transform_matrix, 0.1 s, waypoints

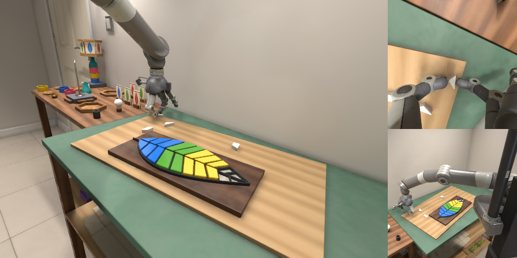R 491 608 26, 3 3 -100, 64 77 4, 17, tips 0 -22 158, 30 124 157, 0 19 160, -30 124 157. Base. Camera 356 -275 339, 31 87 -39, 95 -31 6
matrix: -0.766 0.642 0.027 0.491 0.643 0.765 0.033 0.608 0.000 0.042 -0.999 0.026; gripper: 0.017; thumb: 0.000 -0.022 0.158; index: 0.030 0.124 0.157; middle: 0.000 0.019 0.160; ring: -0.030 0.124 0.157
base: 0.000 0.000 0.000

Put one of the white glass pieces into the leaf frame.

matrix: -0.765 0.644 0.030 0.491 0.645 0.764 0.035 0.608 -0.001 0.046 -0.999 0.026; gripper: 0.006; thumb: 0.000 -0.018 0.158; middle: 0.000 0.011 0.160
